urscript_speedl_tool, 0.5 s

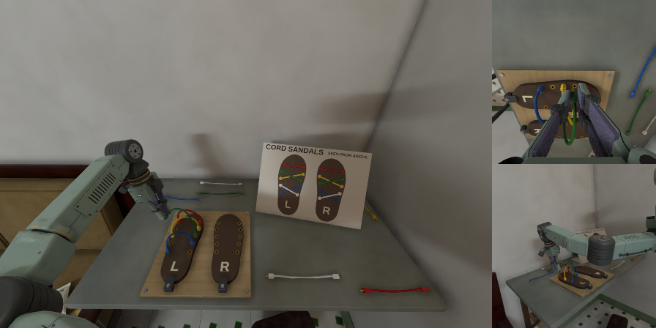R -294 492 447, 19 98 -1, 1 1 100, 12. Base. Camera 611, 0 54 84, 100 0 0

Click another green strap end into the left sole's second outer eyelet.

speedl(in_tool([-0.025, 0.008, 0.091, 0.10, -0.28, 0.41]), a=5)
rq_move(255)
set_base([0.000, 0.000, 0.000])
